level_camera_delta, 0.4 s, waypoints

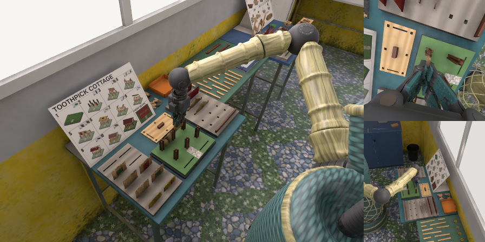R 8 769 734, 0 100 0, 80 0 -61, 3. Camera 890, 2 72 69, 100 -3 0

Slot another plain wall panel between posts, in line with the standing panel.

R500531500500500500497
